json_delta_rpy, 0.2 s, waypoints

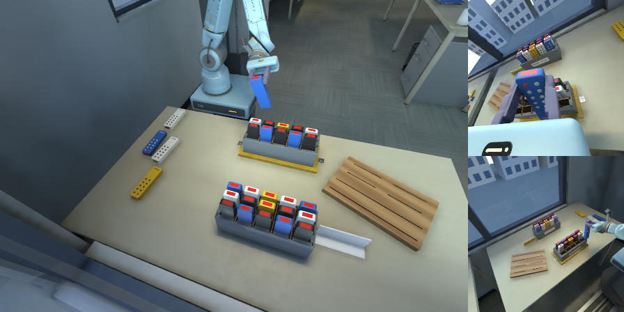R 374 288 255, 97 10 -23, 4 -96 -27, 39. Base. Camera 999 465 624, -61 -26 -75, -33 94 -5

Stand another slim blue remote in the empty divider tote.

{"arm": {"position": {"x": -6.3, "y": 6.9, "z": 1.3}, "rotation": {"roll": -8.3, "pitch": -8.9, "yaw": -1.9}, "grip": 0.41}, "base": {"forward": 0.0, "left": 0.2, "turn_left": 0.0}}
